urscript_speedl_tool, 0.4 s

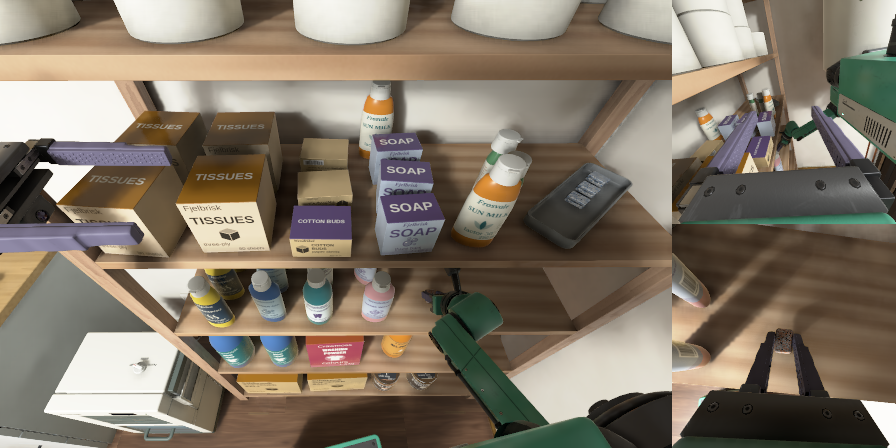R 249 690 357, -2 80 59, 100 0 3, 26. L -169 171 188, 99 7 8, 8 7 -99, 80. Camera 734, 0 75 66, 100 0 0

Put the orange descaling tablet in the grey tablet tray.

speedl(in_tool([-0.004, 0.018, -0.009, -0.08, 0.02, 0.03]), a=5) # right
rq_move(186) # right
speedl(in_tool([-0.001, -0.001, -0.001, 0.00, 0.00, 0.00]), a=5) # left
rq_move(0) # left
